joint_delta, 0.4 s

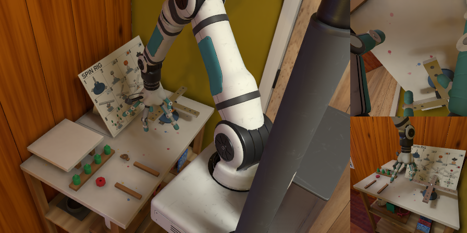R joints 22 38 109 -4 37 55, 506 -192 130, -8 -2 -100, 28 -96 -1, 110, tips 0 -67 147, 111 -36 131, 36 49 147, -36 49 147, -113 -36 129. Torso joints 781. Base. Camera -114 534 952, 44 -62 -65, -78 -62 7

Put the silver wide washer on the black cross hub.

R398509573534392584469t500513500i502499498m489486499r511485498l501500500 B500500500
